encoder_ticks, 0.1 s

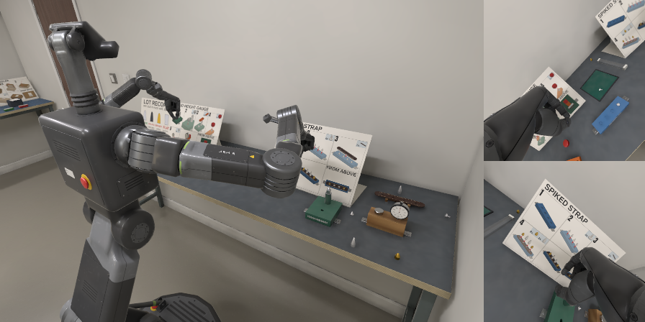R joints 65 63 -59 94 62 -66 31, 544 -379 211, 0 1 -100, 100 -3 0, 12, tips 15 28 124, 16 66 125, 7 44 74, -10 41 66, -21 39 59. L joints 66 55 -44 112 66 -88 31, 481 247 307, 0 0 -100, -97 25 0, 0, tips 15 -42 124, 17 -53 126, 6 -44 69, -10 -40 61, -22 -40 56. Torso joints 392. Base. Camera -350 -795 699, 70 55 -45, 59 -81 -7
2788,2770,1375,3115,2750,1296,2403,12,15,28,124,16,66,125,7,44,74,-10,41,66,-21,39,59,2805,2670,1547,3323,2796,1047,2404,0,15,-42,124,17,-53,126,6,-44,69,-10,-40,61,-22,-40,56,392,0,0,2048

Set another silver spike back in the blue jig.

2781,2793,1389,3049,2743,1305,2401,11,15,28,124,15,66,125,6,44,73,-10,41,66,-21,40,60,2805,2670,1547,3323,2795,1047,2404,0,15,-45,123,17,-51,125,6,-44,69,-10,-41,61,-21,-40,56,392,0,0,2048
